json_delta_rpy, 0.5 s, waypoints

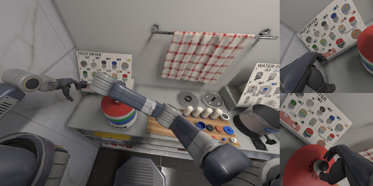R 446 173 1062, 0 -1 -100, 100 1 0, 40, tips 15 19 124, 24 74 125, 6 74 125, -10 40 63, -22 40 56. L 428 415 1073, 0 0 -100, -100 -7 0, 69, tips 15 -5 124, 24 -88 125, 6 -89 125, -10 -40 66, -21 -39 59. Base. Head 5 50. Camera 109 11 1501, 64 5 -77, 9 -100 0

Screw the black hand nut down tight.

{"right": {"position": {"x": 0.4, "y": -0.7, "z": -0.4}, "rotation": {"roll": 0.4, "pitch": -0.1, "yaw": 57.3}, "thumb": {"thumb_x": -0.1, "thumb_y": -0.2, "thumb_z": 0.4}, "index": {"index_x": -0.1, "index_y": -0.5, "index_z": 0.0}, "middle": {"middle_x": 0.0, "middle_y": 0.1, "middle_z": 0.0}, "ring": {"ring_x": 0.0, "ring_y": 0.0, "ring_z": 2.0}, "little": {"little_x": 0.0, "little_y": 0.0, "little_z": 2.3}}, "left": {"position": {"x": 0.8, "y": -1.2, "z": -0.1}, "rotation": {"roll": 0.2, "pitch": -0.1, "yaw": -0.3}, "grip": 0.72, "thumb": {"thumb_x": 0.1, "thumb_y": 0.0, "thumb_z": 0.0}, "index": {"index_x": 0.0, "index_y": -0.2, "index_z": 0.0}, "middle": {"middle_x": 0.0, "middle_y": -0.2, "middle_z": 0.0}, "ring": {"ring_x": 0.0, "ring_y": 0.2, "ring_z": -0.8}, "little": {"little_x": 0.2, "little_y": 0.0, "little_z": -0.3}}, "base": {"forward": -0.3, "left": 0.1, "turn_left": 0.0}, "head": {"pan": 0.1, "tilt": -0.2}}
